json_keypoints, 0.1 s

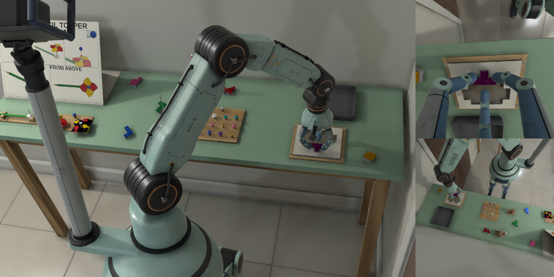R 342 -378 37, -1 -3 -100, 54 84 -4, 34, tips 0 -25 147, 21 12 146, -21 13 147. Base. Camera -732 -447 1239, 63 25 -73, 24 -96 -12
{"arm": {"points": [344.0, -373.4, 156.6, 327.9, -400.1, 37.7, 356.7, -354.9, 35.7], "thumb": [0.0, -25.0, 146.6], "index": [21.3, 12.3, 146.4], "middle": [-21.3, 12.6, 146.9]}, "base": [0.0, 0.0, 0.000]}

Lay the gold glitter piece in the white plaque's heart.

{"arm": {"points": [344.2, -373.6, 159.2, 328.1, -400.4, 40.2, 356.9, -355.1, 38.3], "thumb": [0.0, -24.6, 146.6], "index": [20.8, 12.0, 146.4], "middle": [-22.0, 12.7, 147.0]}, "base": [-0.1, -0.1, 0.000]}
